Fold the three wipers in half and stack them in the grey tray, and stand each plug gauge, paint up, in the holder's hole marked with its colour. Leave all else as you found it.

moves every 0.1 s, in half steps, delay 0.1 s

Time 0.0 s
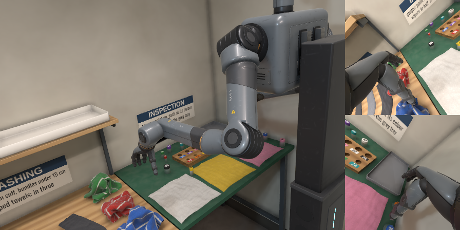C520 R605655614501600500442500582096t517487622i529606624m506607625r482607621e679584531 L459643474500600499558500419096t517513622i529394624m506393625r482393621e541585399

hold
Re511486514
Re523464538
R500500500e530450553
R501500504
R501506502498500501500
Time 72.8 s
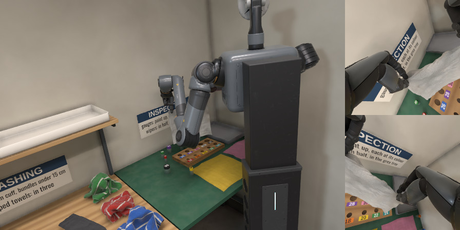C520 R533623598500600500490500600000t517530624i523544623m506545563r486543556e624593583 L485623594500600500510500400000t517473623i523457622m506455563r486457556e505626499

hold
hold
hold
hold
hold
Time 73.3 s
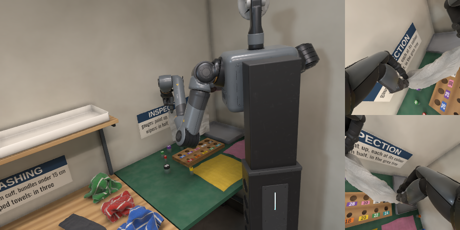C520 R533623598500600500490500600000t517530624i523544623m506545563r486543556e624593583 L485623594500600500510500400000t517473623i523457622m506455563r486457556e505626499

hold
hold
hold
hold
hold
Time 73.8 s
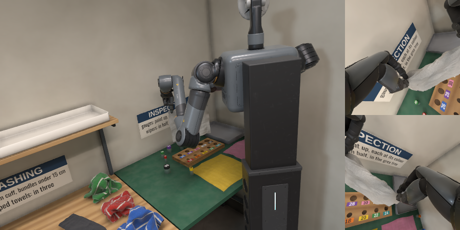C520 R533623598500600500490500600000t517530624i523544623m506545563r486543556e624593583 L485623594500600500510500400000t517473623i523457622m506455563r486457556e505626499

hold
hold
hold
hold
hold
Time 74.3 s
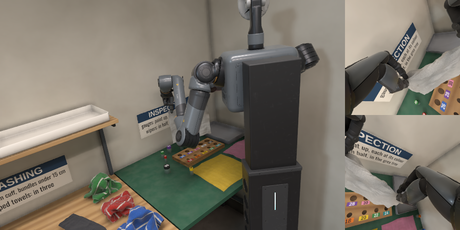C520 R533623598500600500490500600000t517530624i523544623m506545563r486543556e624593583 L485623594500600500510500400000t517473623i523457622m506455563r486457556e505626499

hold
hold
hold
hold
hold
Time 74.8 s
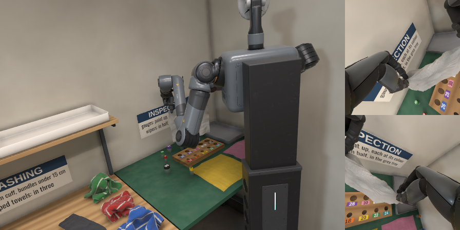C520 R533623598500600500490500600000t517530624i523544623m506545563r486543556e624593583 L485623594500600500510500400000t517473623i523457622m506455563r486457556e505626499

hold
hold
hold
hold
hold
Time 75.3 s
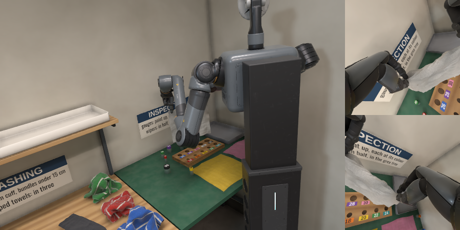C520 R533623598500600500490500600000t517530624i523544623m506545563r486543556e624593583 L485623594500600500510500400000t517473623i523457622m506455563r486457556e505626499

hold
hold
hold
hold
hold
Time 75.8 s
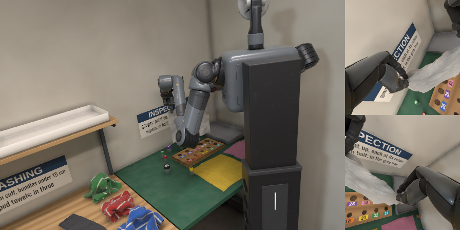C520 R533623598500600500490500600000t517530624i523544623m506545563r486543556e624593583 L485623594500600500510500400000t517473623i523457622m506455563r486457556e505626499

hold
hold
hold
hold
hold
hold
